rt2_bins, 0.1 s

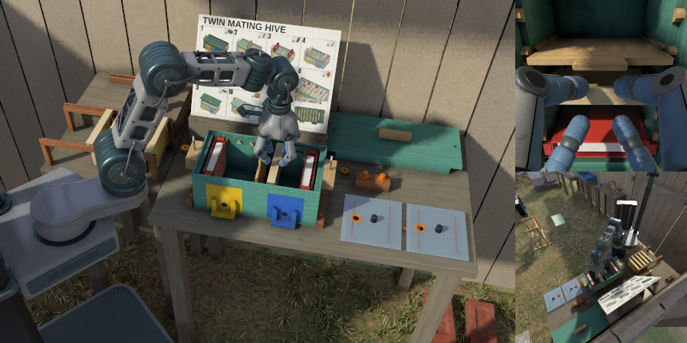R 604 -183 163, 0 0 -100, 100 -8 0, 40, tips 0 -30 157, 30 0 157, 0 30 157, -30 0 157. Base. Camera -160 -1023 1223, 45 54 -70, 78 -62 2

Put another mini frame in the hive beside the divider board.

0 128 128 128 128 128 128 190 128 128 128 128 128 128 128 128 128 128 128 128 128 128 128
